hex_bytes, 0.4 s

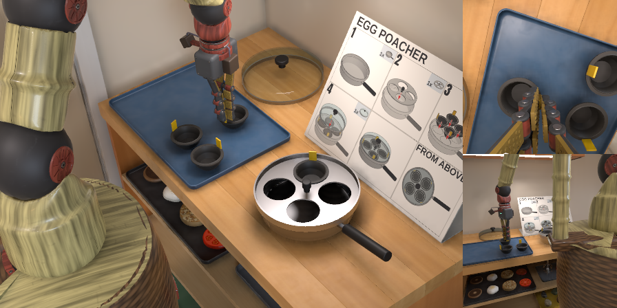R -113 1063 1374, 0 100 0, -59 0 -81, 2. Camera 1125, -6 65 75, 100 9 0

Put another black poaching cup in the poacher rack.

803800661800800800FFF
